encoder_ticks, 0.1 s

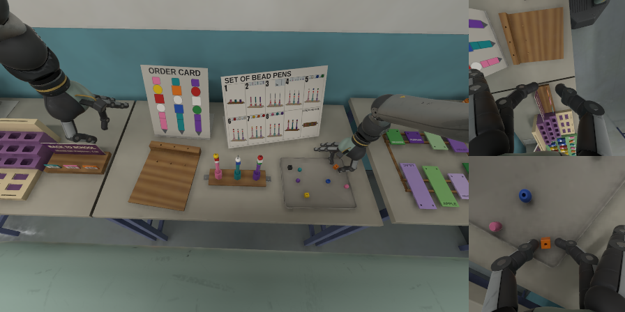R joints 79 42 -124 60 -53 22 76, 542 -404 24, -11 14 -98, 79 62 0, 25, tips 0 -23 145, 23 101 131, 0 21 147, -23 102 129. L joints 131 66 -127 117 -84 15 119, 446 376 334, 0 -1 -100, -95 30 0, 27, tips 0 23 144, 23 -100 131, 0 -22 146, -23 -102 129. Torso joints 853. Base. Head 2 59. Camera 124 3 764, 52 2 -86, 4 -100 0
2952,2527,642,2730,1448,2297,2910,25,0,-23,145,23,101,131,0,21,147,-23,102,129,3542,2794,603,3378,1096,2218,3407,27,0,23,144,23,-100,131,0,-22,146,-23,-102,129,853,0,0,2048,2071,2715

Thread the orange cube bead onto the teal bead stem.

2953,2528,642,2731,1448,2297,2911,14,0,-16,145,23,103,129,0,15,147,-23,102,130,3542,2794,603,3378,1096,2218,3407,27,0,23,144,23,-103,129,0,-22,146,-23,-102,129,853,0,0,2048,2070,2715
